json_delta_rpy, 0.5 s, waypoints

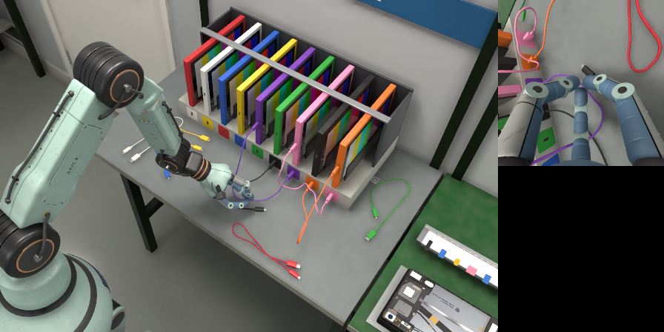R 474 -187 59, 38 -63 -68, -35 58 -74, 6, tips 0 -11 146, 9 6 147, -9 5 147. Base. Camera -137 -678 1205, 48 38 -79, 61 -79 -1

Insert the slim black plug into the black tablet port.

{"arm": {"position": {"x": 1.3, "y": -0.7, "z": -29.1}, "rotation": {"roll": 0.0, "pitch": -0.2, "yaw": 0.1}, "thumb": {"thumb_x": 0.0, "thumb_y": 0.1, "thumb_z": -0.1}, "index": {"index_x": -0.6, "index_y": -0.5, "index_z": -0.8}, "middle": {"middle_x": 0.2, "middle_y": 0.3, "middle_z": -0.4}}}
